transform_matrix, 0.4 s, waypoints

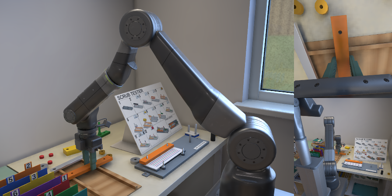R 605 111 30, 0 0 -100, -100 9 0, 30. Base. Camera -115 690 508, 59 -77 -24, -80 -61 -1
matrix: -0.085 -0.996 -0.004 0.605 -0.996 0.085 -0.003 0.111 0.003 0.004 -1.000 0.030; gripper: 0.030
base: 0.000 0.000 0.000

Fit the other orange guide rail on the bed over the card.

matrix: -0.085 -0.996 -0.004 0.606 -0.996 0.085 -0.004 0.110 0.004 0.004 -1.000 0.040; gripper: 0.022
